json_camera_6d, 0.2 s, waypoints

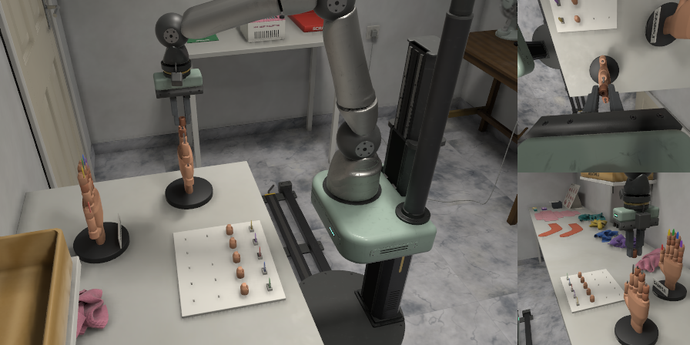R -192 -134 1194, 0 82 57, -97 14 -20, 17. Camera 841, 0 -82 -58
{"arm": {"position": [-0.192, -0.134, 1.194], "rotation": [0.243, 0.555, -0.796, -0.970, 0.141, -0.198], "gripper": 0.017}}

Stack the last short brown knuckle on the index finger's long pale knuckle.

{"arm": {"position": [-0.192, -0.128, 1.198], "rotation": [0.243, 0.555, -0.796, -0.970, 0.141, -0.198], "gripper": 0.011}}
